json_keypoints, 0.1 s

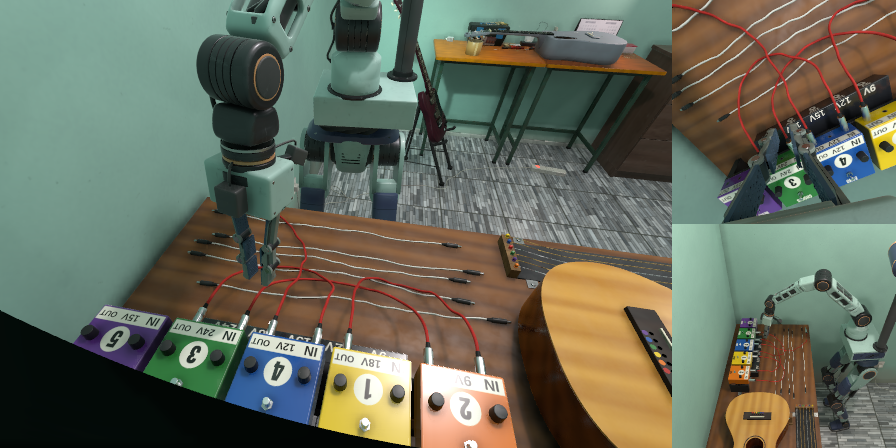R 611 -118 156, 15 -5 -99, 32 95 0, 21. Base. Camera 908 25 545, -72 -6 -69, -9 100 1
{"arm": {"points": [593.0, -111.9, 274.3, 604.2, -137.3, 155.8, 617.3, -98.8, 155.8]}, "base": [0.0, 0.0, 0.000]}

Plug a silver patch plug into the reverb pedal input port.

{"arm": {"points": [539.5, -137.1, 272.2, 542.6, -164.7, 153.5, 565.9, -128.6, 153.4]}, "base": [0.1, 0.0, 0.000]}
